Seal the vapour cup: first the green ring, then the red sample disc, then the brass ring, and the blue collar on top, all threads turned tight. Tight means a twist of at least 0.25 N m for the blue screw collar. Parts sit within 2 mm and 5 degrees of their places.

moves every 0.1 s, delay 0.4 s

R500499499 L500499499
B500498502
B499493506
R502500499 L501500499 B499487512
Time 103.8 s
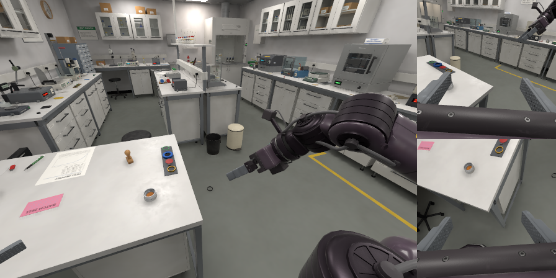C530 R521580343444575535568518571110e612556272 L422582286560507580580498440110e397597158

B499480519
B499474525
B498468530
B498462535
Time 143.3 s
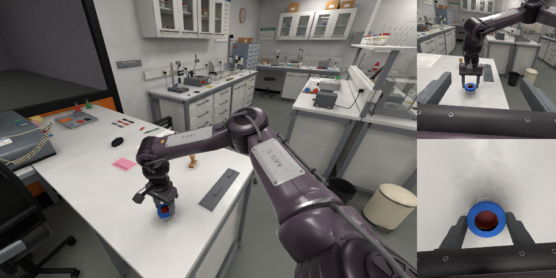C530 R456643357500600500413500549061e523546339 L422582285560507580580498440110e398597157

R501508499500516500500
R501508499500534500500
R501508499499544500500
R501507499499550501500
R501507499500553501500e501506501
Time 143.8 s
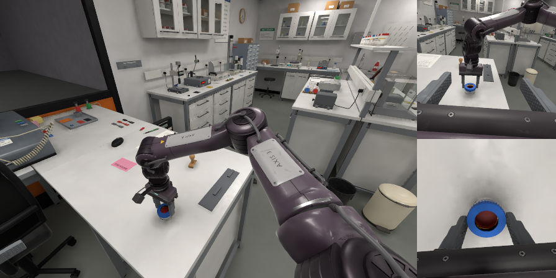C530 R456643357500600501415500552061e522547339 L422582286560507580580498440110e397597158

R501507499500554500500e498503500
R501507499500554500500e498503500
R501507499500554500500e498504500
R501507499500553500500e498503500
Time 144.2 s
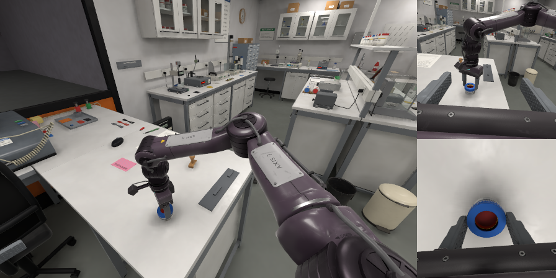C530 R456643357500600500458500591061e523550340 L422582286560507580580498440110e397597158

R501507499500553500500e498504500 L501500502500500500468
R501507499500554500500e499502500 L505503508
R501507499500554500500e498504500 L509506517499499501500
R501507499500553500500e499502500 L512512526498498501500
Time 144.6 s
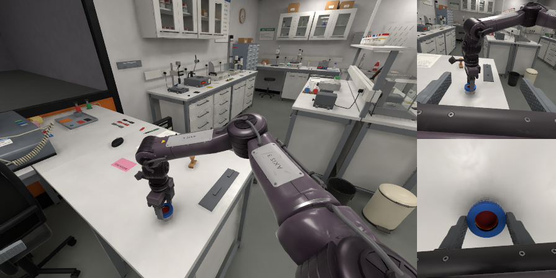C530 R456643357500600500548500588061e523550340 L422582286560507580580498440110e397597158

R501507499500553500500e498504500 L514520532498498502500
R501507499500554500500e498504500 L515528535497497502500
R501507499500554501500e498504500 L517533536496496502500
R501507499500553501500e499502500 L517536535496496503500
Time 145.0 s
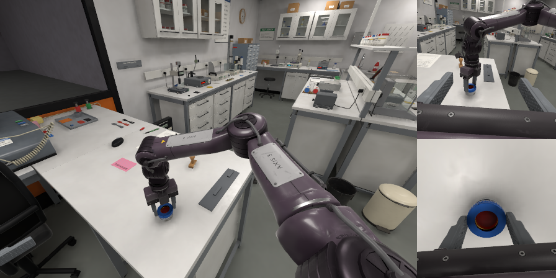C530 R456644357500600500597500525061e523550340 L424584291559508580580498441090e395599164

R501506499500553501500e498504500 L516538534497497503500
R501506499500554500500e498504500 L515538534497497503500
R501506499500554500500e498504500 L516538533496496503500
R501506499500553501500e498503500 L515539533496496502500
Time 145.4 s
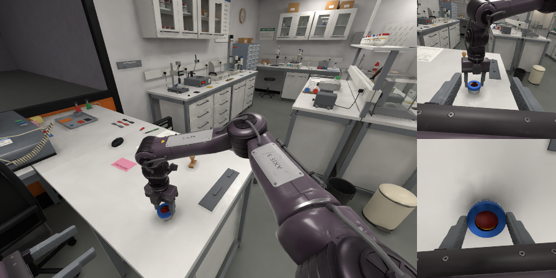C530 R456644357500600501584500446061e523549340 L432597306555513582583498444078e395608178

R501506499500553501500e498504500 L515538532497496502500
R501506499500554500500e498503500 L514537530497496503500
R501506499500554500500e498504500 L512535527497497502500
R501506499500552500500e498504500 L510529522497498502500
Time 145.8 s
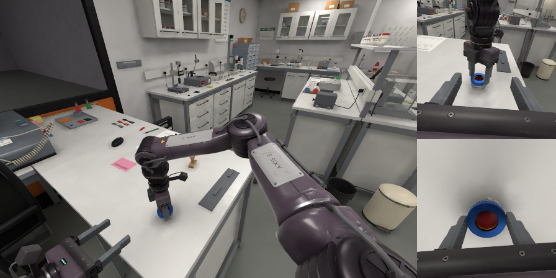C530 R456643356501600500528500404061e523550340 L438612319551519584585499448078e399614188

R501506499500549500500e498504500 L508523516498498502500
R501506499500541500500e500507501 L504515510499498501500
R501506499500532500500e500509501 L502510505
R501506499500519500500 L501505502499499500500
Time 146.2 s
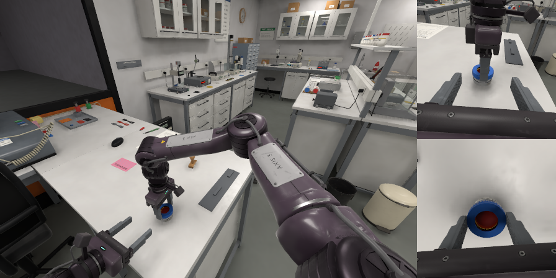C530 R455644356500600500441500419061e523550340 L444630334546525585588500452078e407620201

hold
hold
hold
hold
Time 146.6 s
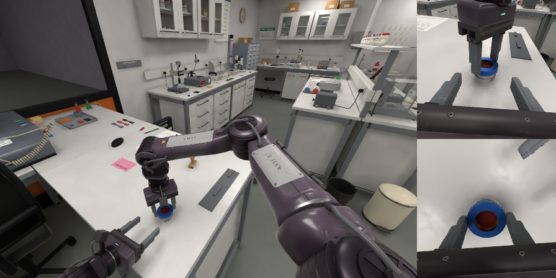C530 R455644356500600500407500462061e523551340 L446636338544527585589500454078e409622204

R501500499
R501493499500498500500
R501486499500484500500
R501480498500468500500e498481497
R501478498500457500500e494472494
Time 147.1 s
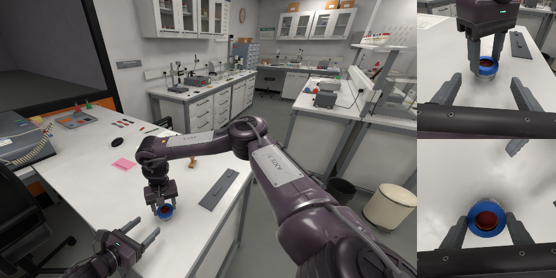C530 R455644356500600500406500465061e523551340 L446636338544528585589500454078e409622204

R500478498500451500500e496475494
R500480499500448500500e496480494
R500483499500447500500e495482494
R501487499500448500500e496489496
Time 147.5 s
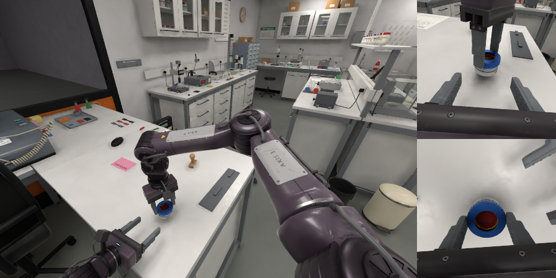C530 R456638356500600500424500435061e525547338 L447636338544528585589500454078e409621202

R501490499501448500500e496490496
R501495499501448500500
R500497499500448500500
R500499498500447500500
